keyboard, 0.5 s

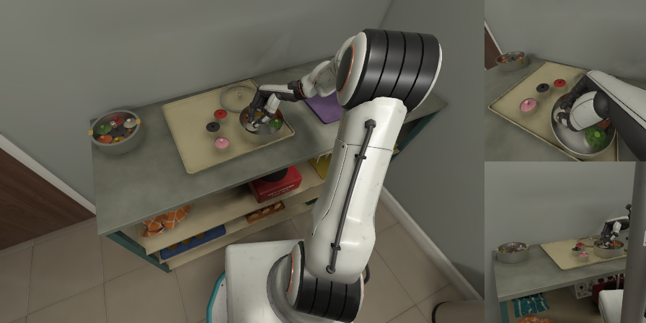R 46 629 620, -47 82 -32, -54 1 84, 0, tips 22 51 176, 23 80 178, 9 64 89, -15 61 79, -31 59 72. Camera 716, 0 82 57, 100 0 0

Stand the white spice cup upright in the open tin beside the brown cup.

> f16
